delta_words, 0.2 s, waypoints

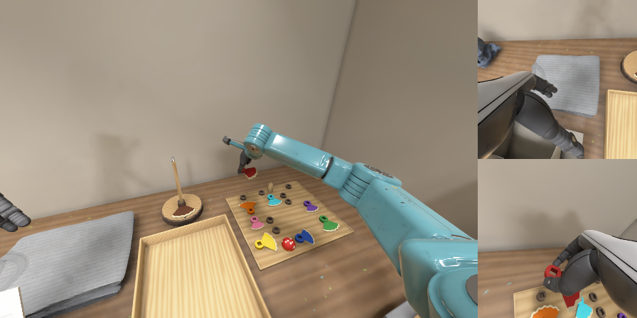R 11 362 599, -34 93 15, 34 -3 94, 13, tips 15 27 124, 15 66 125, 6 45 63. L -389 246 226, 50 86 -2, 78 -47 -41, 96, tips 15 12 123, 21 -106 124, 4 -106 125. Base. Head -36 28. Camera 530, 0 47 88, 100 0 0

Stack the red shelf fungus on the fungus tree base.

R left 40 up 50 near 9 ccw 14 close 13t503521493i503481494m500500500 L right 0 B500500500
